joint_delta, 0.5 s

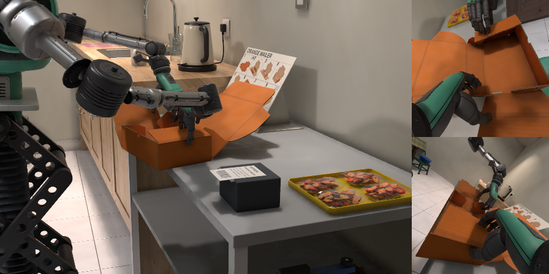R joints 46 45 -59 83 121 -56 -82, 470 -84 863, 1 42 -91, 4 90 42, 61, tips 15 9 125, 21 84 125, 4 85 125, -13 79 122, -27 81 109. L joints 68 53 -80 96 84 -60 -15, 471 176 863, -21 15 -97, -54 80 25, 71, tips 15 -5 124, 21 -91 125, 4 -92 125, -12 -91 121, -28 -98 105. Torso joints 299. Base. Camera 35 -1487 1249, 32 91 -26, 94 -33 0

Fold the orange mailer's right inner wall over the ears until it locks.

R500499499499498501501499t500501500i500499500m500498500r500501500l500500500 L478489526450584510373482t500491500i500511500m500510500r500511500l501511504 B500500500
